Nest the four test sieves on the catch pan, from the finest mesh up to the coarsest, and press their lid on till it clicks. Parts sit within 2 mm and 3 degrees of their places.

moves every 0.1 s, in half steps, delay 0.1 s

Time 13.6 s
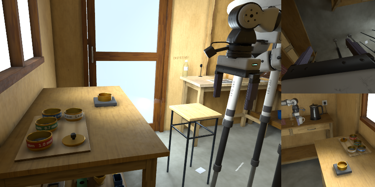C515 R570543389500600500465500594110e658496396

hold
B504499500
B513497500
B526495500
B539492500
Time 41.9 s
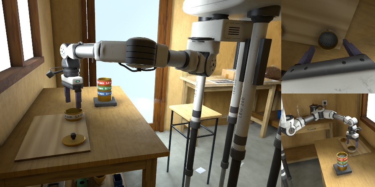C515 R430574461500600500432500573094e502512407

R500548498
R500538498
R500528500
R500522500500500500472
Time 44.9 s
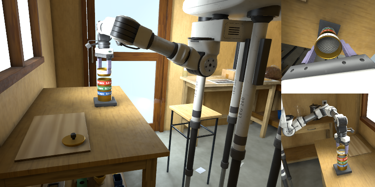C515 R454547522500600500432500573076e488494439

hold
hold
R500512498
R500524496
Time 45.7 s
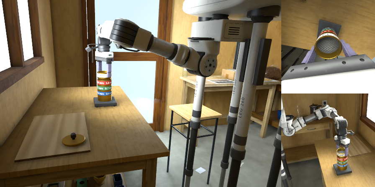C515 R454552522500600500432500573076e487497438

R500508500
hold
R500502500
hold
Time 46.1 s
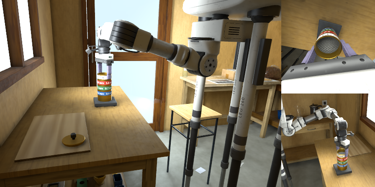C515 R454554522500600500432500573082e487498438

hold
hold
hold
R500472498
R499446490e512470495
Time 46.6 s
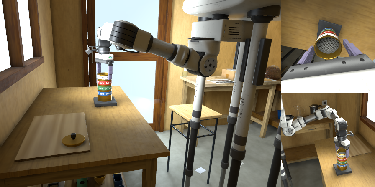C515 R454554521500600500432500573094e487498438

R498444462
R494458434500500500460
R491482410500500500460
R493502400500500498460e538504426
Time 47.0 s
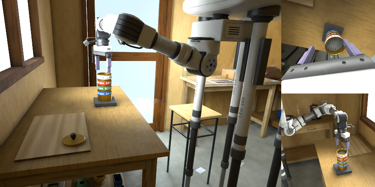C515 R453543511499600500432499573094e491493432

R493514398
R493520398500500500460
R493526400500500500464
R493528400e545518438
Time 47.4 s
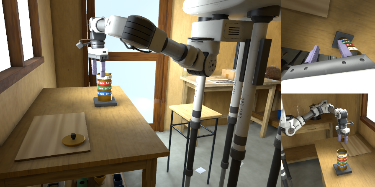C515 R452546489500600501432499573055e500496416

R493530402e545518444
R493532402e547522445
R493534402e547524449
R493534402e548522453
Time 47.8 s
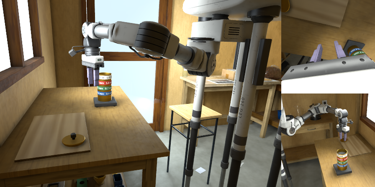C515 R451553467500600501432500573040e510501402

R493536402
R493538402
R493538404
R493538404e539522472
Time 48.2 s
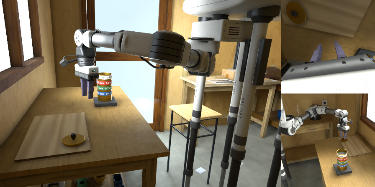C515 R449561446500600501432500573040e520507393

R493538404e537516476
R493538404e535520478
R493538404e533522480
R493538406
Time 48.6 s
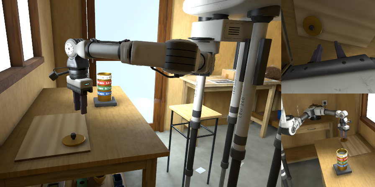C515 R448570425500600501432500573040e528512387

R494534420498500500500
R495526438
R496514464
hold
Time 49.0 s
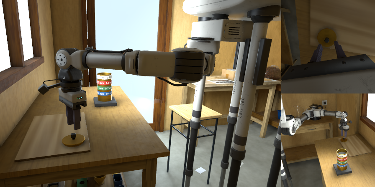C515 R447576409500600500432500573040e533517385

hold
hold
hold
hold
R500520500
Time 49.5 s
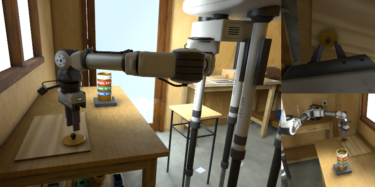C515 R447576408500600500432500573040e533517384

R498538500e498512500
R498538500
R498530498
R500524500
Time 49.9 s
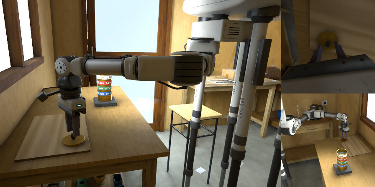C515 R446582408500600500432500573040e532519384

R500518500500500500460
R500512500
R500506500
hold
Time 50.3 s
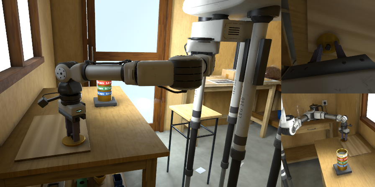C515 R446586408500600500432500573034e532522384

hold
hold
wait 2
R500482508
R503462522
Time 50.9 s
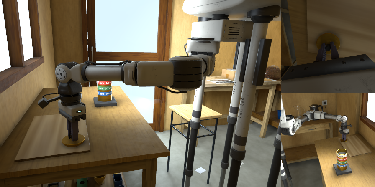C515 R446587408500600500432500573016e532522384

R505448550
R504442574e486466509
R507444584e479466513
R507444588e473466517
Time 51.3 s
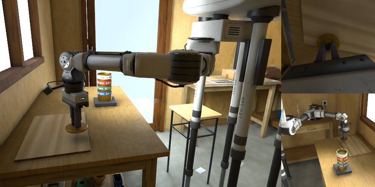C515 R447577418500600500432500573016e530517386

R507448590e471470520
R507450592e469470522
R507452592e461472528
R507452592e462472530
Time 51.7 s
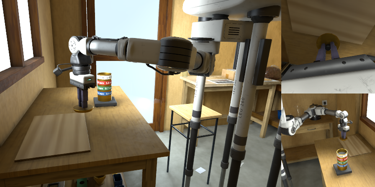C515 R448565438500600500432500573016e524510390

R507454594e460470534
R507456594e458470538
R507458596e456472542
R507460596e454476547
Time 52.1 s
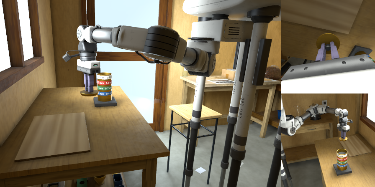C515 R450555458500600500432500573016e515503397

R507462596e457476548
R507464596e457474554
R507466598e457474558
R507470600e457478562
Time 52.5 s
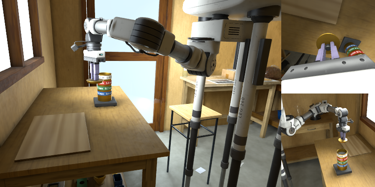C515 R451548477500600500432501573016e505497409

R507474602e459480566
R507478602e462482570
R507484602e464484574
R507490598e466490574
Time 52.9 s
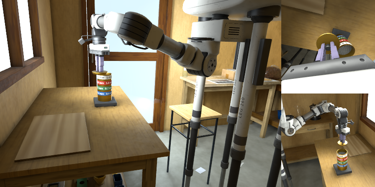C515 R453541502500600500432501573016e495492424

R507498586e471496566
R506504568e481498551
R504504538
hold
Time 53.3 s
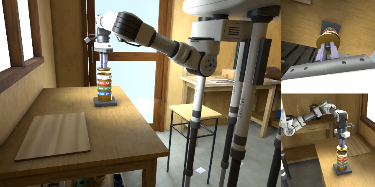C515 R454540520500600500432501573016e489491439

hold
hold
hold
hold
R500516498
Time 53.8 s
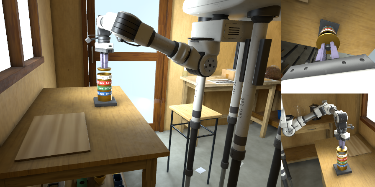C515 R454540522500600500432500573016e489491440

R498530498
R498530498
R500524500
R502520500
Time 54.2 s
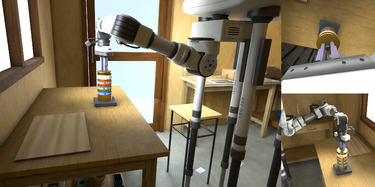C515 R454545521500600500432500573016e488493439

R500518500
R500522500
R500528500500500500500
R500532500
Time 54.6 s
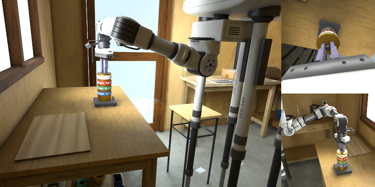C515 R454547522500600500432500573016e487495439

R500536500
R500538500
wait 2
R500528500
R500518500
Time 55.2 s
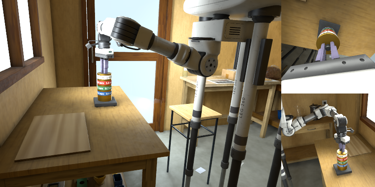C515 R454547522499600500432499573016e487495438

R500508500e502496498
R500500500500500498510
R500498500
hold
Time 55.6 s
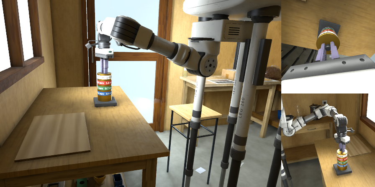C515 R454547522500600500432500573016e488494438

hold
R500494500
R500472500
R502446502500500500540
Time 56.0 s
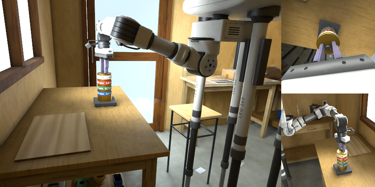C515 R454547522500600500432500573026e488494438

R513426511500500500540e511462515
R523420523500500500536e509460524
R530432528e497486526
R527454527e491504523
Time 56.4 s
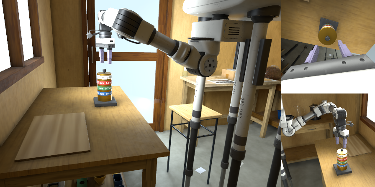C515 R457532524500600500432500573069e490487441

R517480515
R506494506
hold
hold
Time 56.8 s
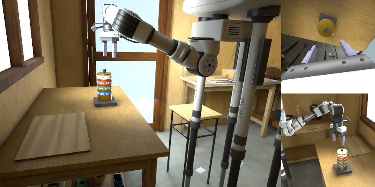C515 R460526528500600500432500573077e488488445

hold
hold
hold
hold
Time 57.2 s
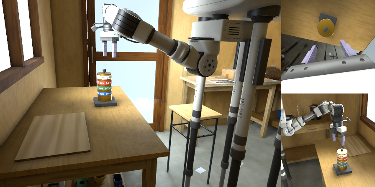C515 R460526528500600500432500573077e488488445

hold
hold
hold
hold
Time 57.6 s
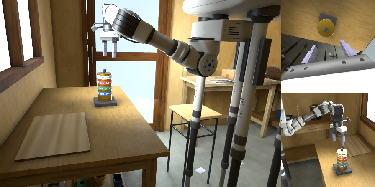C515 R460526528500600500432500573077e488488445

done
